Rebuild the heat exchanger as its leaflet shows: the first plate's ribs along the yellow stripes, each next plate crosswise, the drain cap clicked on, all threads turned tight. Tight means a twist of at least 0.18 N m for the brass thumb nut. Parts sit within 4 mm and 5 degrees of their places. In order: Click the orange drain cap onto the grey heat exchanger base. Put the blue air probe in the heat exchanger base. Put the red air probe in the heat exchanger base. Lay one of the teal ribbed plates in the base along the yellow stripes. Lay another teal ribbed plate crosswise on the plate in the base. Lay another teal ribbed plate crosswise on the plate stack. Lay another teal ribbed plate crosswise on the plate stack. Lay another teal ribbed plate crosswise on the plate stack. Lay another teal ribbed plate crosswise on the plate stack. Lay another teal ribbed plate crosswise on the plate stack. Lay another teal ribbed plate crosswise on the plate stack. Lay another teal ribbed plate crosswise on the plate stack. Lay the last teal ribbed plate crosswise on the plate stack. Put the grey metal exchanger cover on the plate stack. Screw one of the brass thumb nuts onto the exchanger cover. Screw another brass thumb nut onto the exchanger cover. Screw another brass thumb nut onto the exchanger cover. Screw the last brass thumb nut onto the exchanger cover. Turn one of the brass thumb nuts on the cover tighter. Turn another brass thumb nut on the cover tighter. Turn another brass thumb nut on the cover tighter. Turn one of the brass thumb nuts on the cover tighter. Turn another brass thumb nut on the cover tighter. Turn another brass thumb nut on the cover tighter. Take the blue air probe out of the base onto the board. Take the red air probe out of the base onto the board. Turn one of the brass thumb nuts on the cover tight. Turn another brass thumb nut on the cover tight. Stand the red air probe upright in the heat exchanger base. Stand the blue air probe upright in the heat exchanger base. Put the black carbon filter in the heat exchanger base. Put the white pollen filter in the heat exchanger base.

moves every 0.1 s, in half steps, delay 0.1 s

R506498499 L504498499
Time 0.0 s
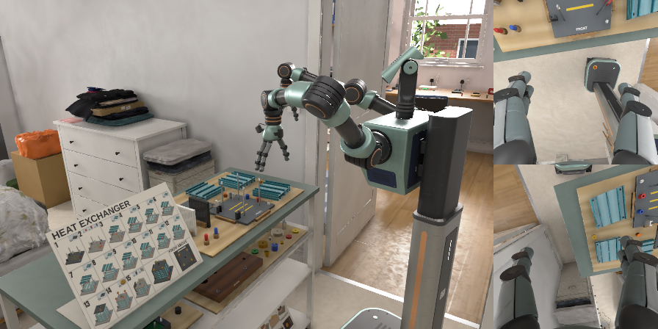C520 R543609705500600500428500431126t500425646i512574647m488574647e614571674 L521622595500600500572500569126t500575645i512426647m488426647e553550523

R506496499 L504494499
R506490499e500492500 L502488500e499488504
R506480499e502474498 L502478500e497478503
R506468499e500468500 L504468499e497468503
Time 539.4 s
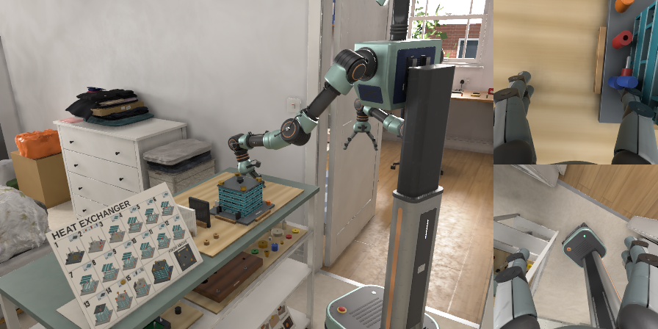C520 R646659748500600499599500487126t500420643i512578644m488579644e685619682 L501681665526595481442500418126t500575645i512426647m488426646e546603629

hold
hold
L500496500
L495496503502500500500
L490494510505500507500t500501500
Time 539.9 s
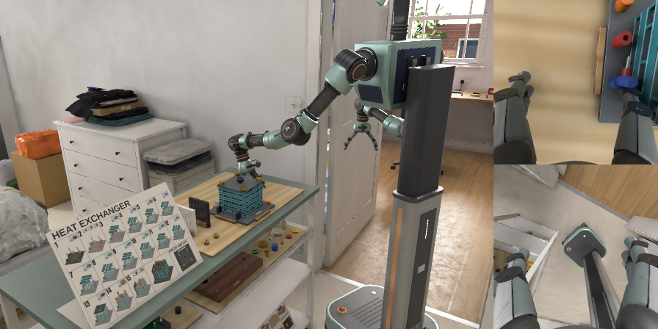C520 R646659748500600499599500487126t500420643i512578644m488579644e685619682 L501681665527595481443500418126t500575645i512426647m488426646e546603629

L489486514509500514500
L495468511512500519500
L505452507516500522500
L516446500518500522500
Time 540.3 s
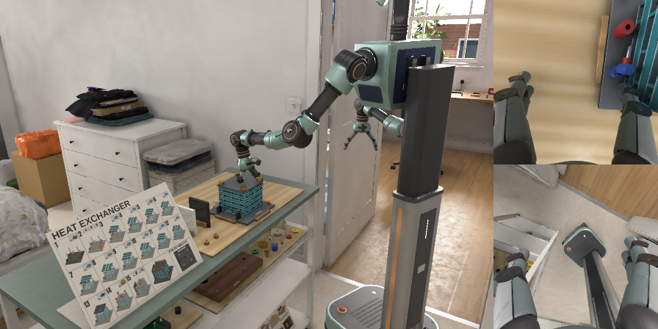C520 R646659749500600499599500487126t500420643i512578644m488579644e685619682 L499676668516598488442499418126t500576645i512426647m488426646e547604624

L527448490516500522500
L539466480516500522500t500499500
L545488473516500522500
L539508472516500520500
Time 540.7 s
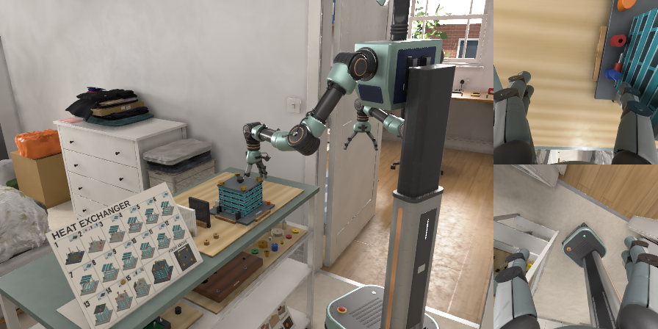C520 R646659748500600499599500487126t500420643i512578644m488579644e685619682 L505668666499600500442499418126t500575645i512426647m488426646e550604603

L528522475515500518500
L512532482510500512500
L500532490506500510500
L497526495
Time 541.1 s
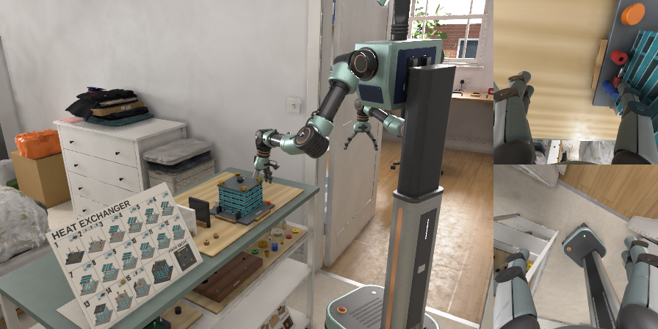C520 R646659748500600499599500487126t500420643i512578644m488579644e685619682 L509674661487599509443500418126t500575645i512426647m488426646e555601589

L498516498
hold
hold
L502498498
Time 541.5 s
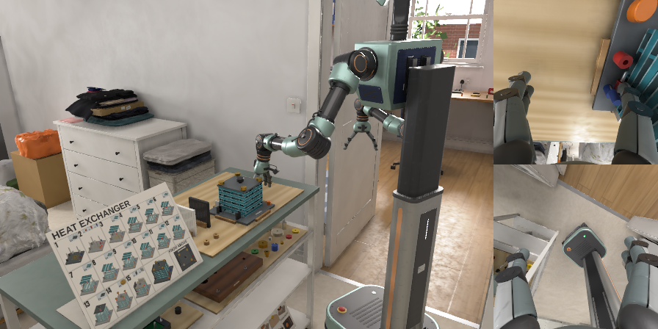C520 R646659749500600499599500487126t500420643i512578644m488579644e685619682 L508677661486598510443500418126t500575645i512426647m488426646e557602589

hold
hold
hold
hold
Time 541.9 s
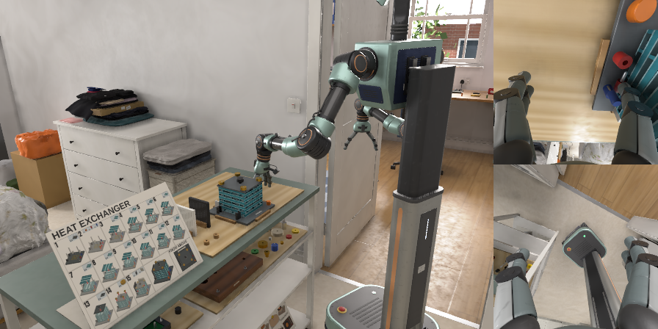C520 R646659748500600499599500487126t500420643i512578644m488579644e685619682 L508677661486598510443500418126t500575645i512426647m488426646e557602589

hold
hold
hold
hold
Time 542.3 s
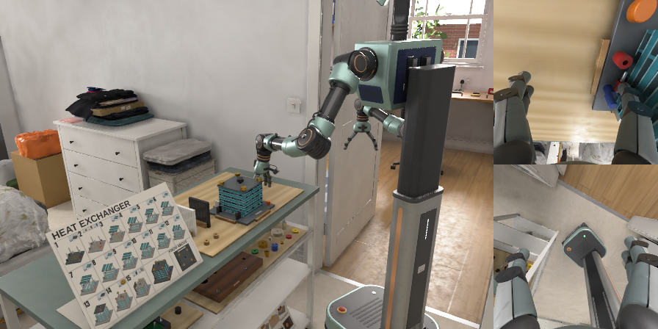C520 R646659748500600499599500487126t500420643i512578644m488579644e685619682 L508677661486598510443500418126t500575645i512426647m488426646e557603589

L502500500
L504502501
L504502499
L502500498
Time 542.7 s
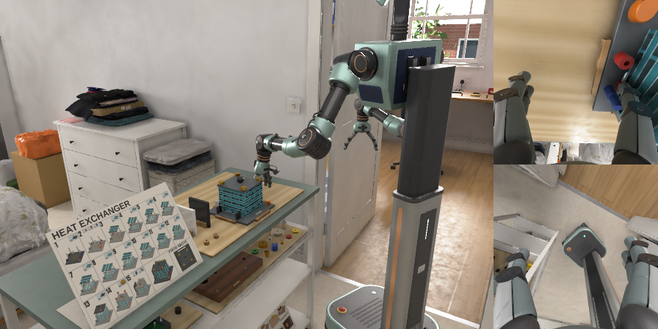C520 R646659748500600499599500487126t500420643i512578644m488579644e685619682 L508678661486598510443500418126t500575645i512426647m488426646e558603589

L502500500
Lt500501500
L503500503
L505500505
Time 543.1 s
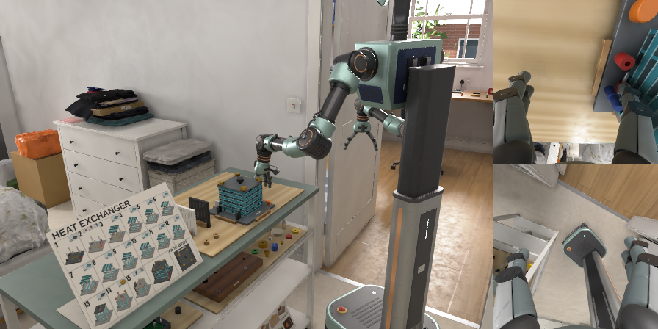C520 R646659748500600499599500487126t500420643i512578644m488579644e685619682 L508678661485598509443499418126t500575645i512426647m488426646e558603590

L505500505
L505500505
L505500505t500499501
L505500507t500498501
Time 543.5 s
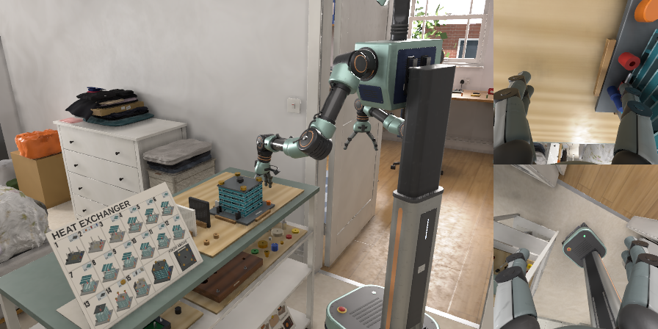C520 R646659748500600499599500487126t500420643i512578644m488579644e685619682 L509678662485598509443499418126t500577645i512426647m488426646e559604591

L503500505t500497501
L503500503t500497501
L503500503502500498500
Lt500496501
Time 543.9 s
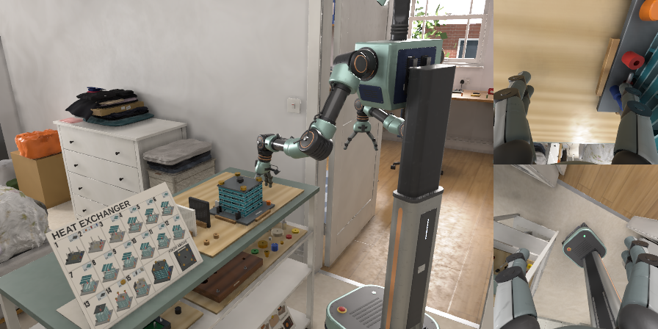C520 R646659748500600499599500487126t500420643i512578644m488579644e685619682 L509678664485598509443499418126t500577645i512426647m488426646e560605592

hold
Lt500497501
Lt500501500
hold
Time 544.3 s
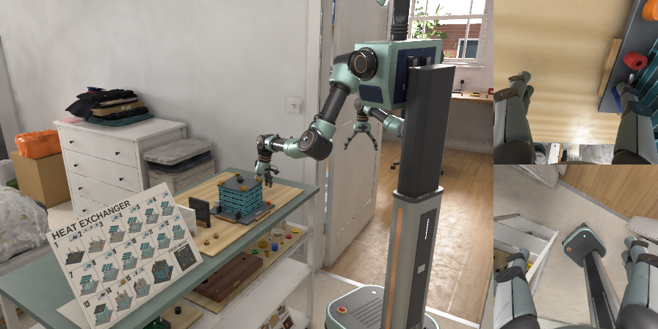C520 R646659748500600499599500487126t500420643i512578644m488579644e685619682 L509679664486599510443500418126t500573646i512426647m488426646e560605592

hold
Lt500501500
hold
hold
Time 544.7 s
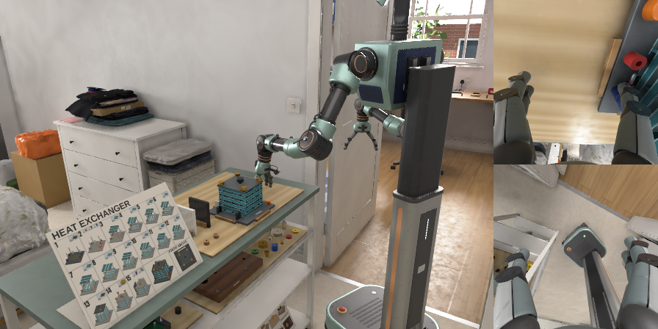C520 R646659748500600499599500487126t500420643i512578644m488579644e685619682 L509679664486599510443500418126t500575646i512426647m488426646e560605592

hold
hold
hold
hold
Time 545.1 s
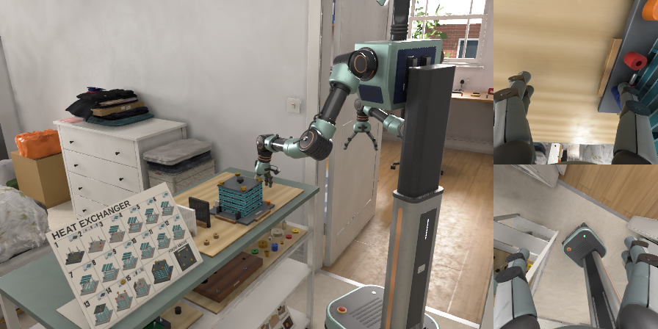C520 R646659748500600499599500487126t500420643i512578644m488579644e685619682 L509679664486599510443500418126t500575646i512426647m488426646e560605592

hold
hold
hold
hold
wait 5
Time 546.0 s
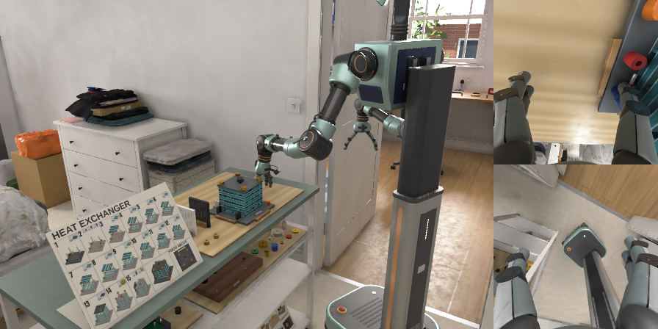C520 R646659748500600499599500487126t500420643i512578644m488579644e685619682 L509679664486599510443500418126t500575646i512426647m488426646e560605592

hold
hold
hold
hold
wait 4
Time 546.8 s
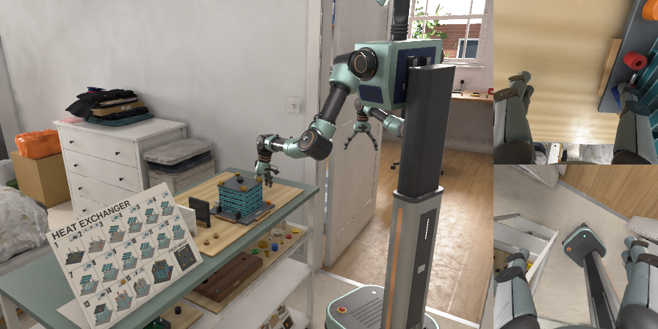C520 R646659748500600499599500487126t500420643i512578644m488579644e685619682 L509679664486599510443500418126t500575646i512426647m488426646e560605592

hold
hold
hold
hold
hold
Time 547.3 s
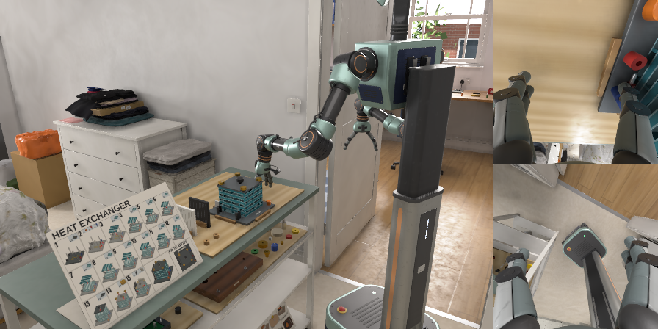C520 R646659748500600499599500487126t500420643i512578644m488579644e685619682 L509679664486599510443500418126t500575646i512426647m488426646e560605592

hold
hold
hold
hold
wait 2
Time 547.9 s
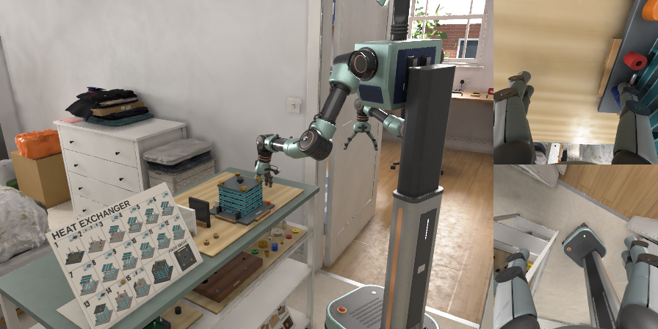C520 R646659748500600499599500487126t500420643i512578644m488579644e685619682 L509679664486599510443500418126t500575646i512426647m488426646e560605592

hold
hold
hold
hold
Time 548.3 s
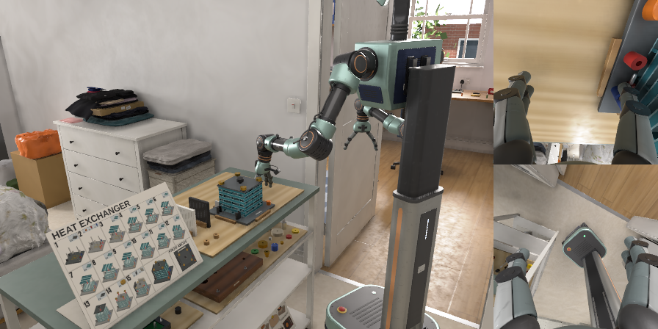C520 R646659748500600499599500487126t500420643i512578644m488579644e685619682 L509679664486599510443500418126t500575646i512426647m488426646e560605592

hold
hold
hold
hold
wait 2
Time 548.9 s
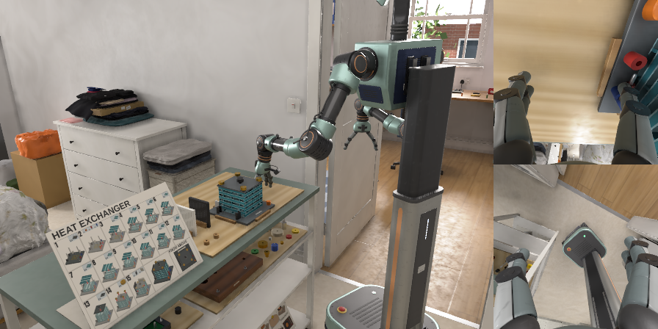C520 R646659748500600499599500487126t500420643i512578644m488579644e685619682 L509679664486599510443500418126t500575646i512426647m488426646e560605592

hold
hold
hold
hold
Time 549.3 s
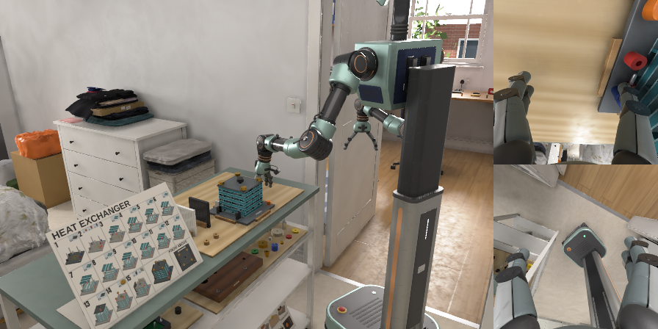C520 R646659748500600499599500487126t500420643i512578644m488579644e685619682 L509679664486599510443500418126t500575646i512426647m488426646e560605592

hold
hold
hold
hold
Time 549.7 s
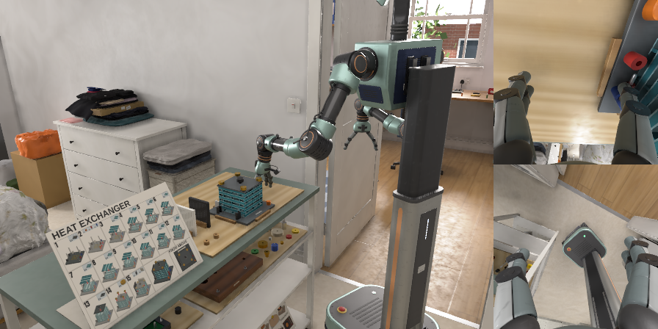C520 R646659748500600499599500487126t500420643i512578644m488579644e685619682 L509679664486599510443500418126t500575646i512426647m488426646e560605592

hold
hold
hold
hold
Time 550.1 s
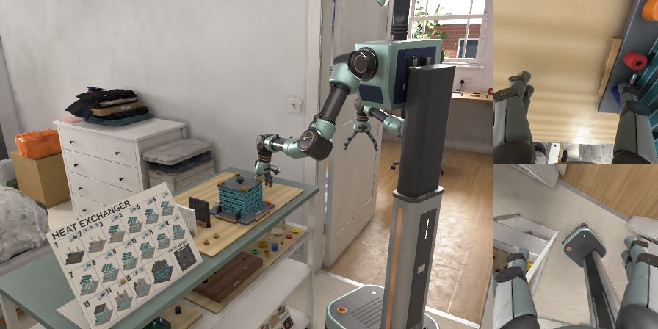C520 R646659748500600499599500487126t500420643i512578644m488579644e685619682 L509679664486599510443500418126t500575646i512426647m488426646e560605592

hold
hold
hold
hold
